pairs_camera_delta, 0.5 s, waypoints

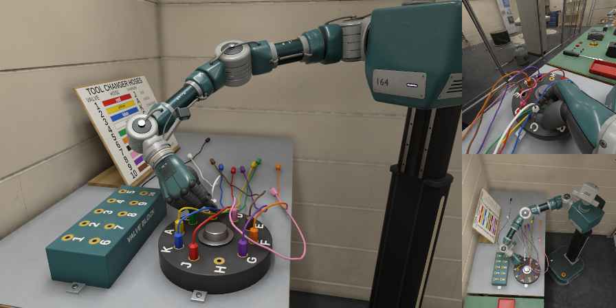R -43 109 700, 65 67 37, 19 33 -93, 3, tips 16 33 125, 16 57 126, 7 45 62, -11 43 55, -22 42 51. Base. Camera 404, 1 -95 -32

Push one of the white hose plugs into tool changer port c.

position x=+1 y=-19 z=-7 rotation rx=+0.1 ry=+0.1 rz=-0.3 grip=-3 thumb thumb_x=+1 thumb_y=+15 thumb_z=-5 index index_x=+2 index_y=-16 index_z=-6 middle middle_x=+0 middle_y=+0 middle_z=+0 ring ring_x=+0 ring_y=-1 ring_z=+0 little little_x=+1 little_y=+0 little_z=+0 | base forward=+0 left=+0 turn_left=+0.0
